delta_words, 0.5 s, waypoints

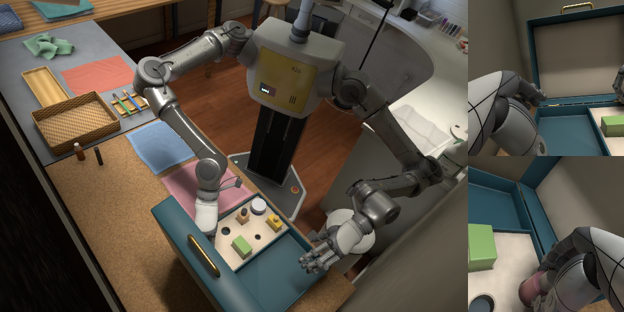R 23 938 460, 0 100 0, -7 0 -100, 30, tips 15 27 134, 26 74 135, 7 73 135, -11 47 60. L 314 864 404, -60 80 2, 48 34 81, 104, tips 9 10 133, 25 -112 135, 6 -113 135, -11 -113 131. Base. Camera 1016, 8 76 65, 99 -11 0

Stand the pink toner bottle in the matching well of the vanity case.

R down 1 open 5t500497500i500503500m500503500r500499500 L down 1 B500500500
